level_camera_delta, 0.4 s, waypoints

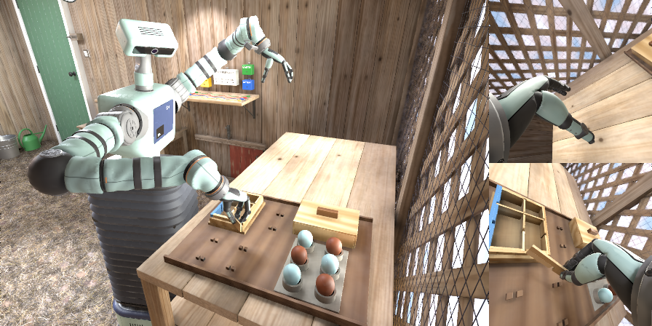R -33 458 621, -1 100 0, 93 1 37, 0, tips 12 30 104, 17 41 105, 4 44 105. L 115 163 1076, 0 100 1, -99 0 14, 81, tips 13 10 103, 18 -89 104, 3 -90 105. Base. Camera 550, -1 42 91, 100 2 0

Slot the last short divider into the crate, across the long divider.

R507499560501442500500t504517493i500493497m500496498 L500500501 B500500500
